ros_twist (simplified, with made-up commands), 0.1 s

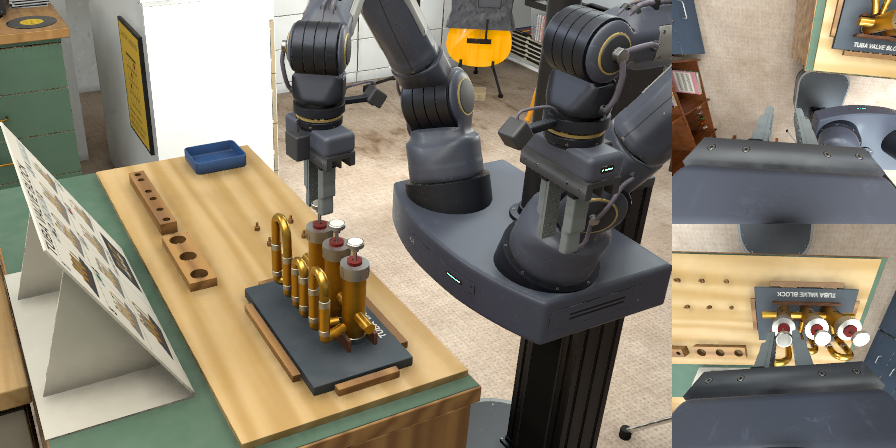R 422 60 1053, 0 0 -100, -11 99 0, 23. L 267 378 1124, -1 0 -100, 0 -100 0, 29. Base. Camera 856 996 1583, -39 -79 -48, -90 44 1

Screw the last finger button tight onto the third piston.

right_twist: {linear: {x: 0.002, y: 0.003, z: -0.013}, angular: {x: 0.00, y: 0.00, z: 0.00}}
right_gripper: {position: 0.017}
left_twist: {linear: {x: 0.000, y: 0.000, z: 0.000}, angular: {x: 0.00, y: 0.00, z: 0.00}}
left_gripper: {position: 0.029}
cmd_vel: {linear: {x: 0.000, y: 0.000}, angular: {z: 0.00}}
